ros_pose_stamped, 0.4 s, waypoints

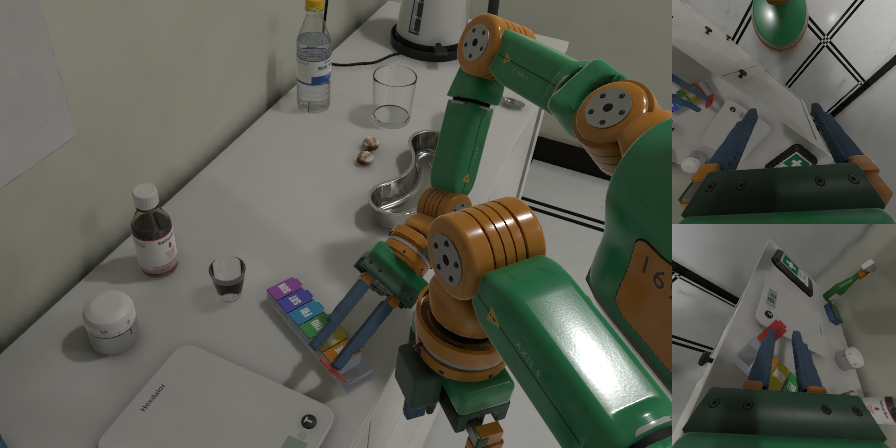R 345 -228 59, 80 45 -39, 60 -58 55, 23. L 329 -4 196, 0 0 -100, 0 100 0, 80. Camera 514 243 699, -25 -71 -66, -95 32 3
right_pose: {position: {x: 0.3445, y: -0.2283, z: 0.0588}, orientation: {x: 0.699, y: 0.456, z: 0.550, w: 0.037}}
right_gripper: {position: 0.0234}
left_pose: {position: {x: 0.3294, y: -0.0036, z: 0.1963}, orientation: {x: 0.000, y: -1.000, z: -0.001, w: 0.001}}
left_gripper: {position: 0.0800}

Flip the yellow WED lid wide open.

right_pose: {position: {x: 0.3242, y: -0.2495, z: 0.0580}, orientation: {x: 0.687, y: 0.479, z: 0.541, w: 0.077}}
left_pose: {position: {x: 0.3292, y: -0.0035, z: 0.1964}, orientation: {x: 0.000, y: -1.000, z: -0.001, w: 0.001}}
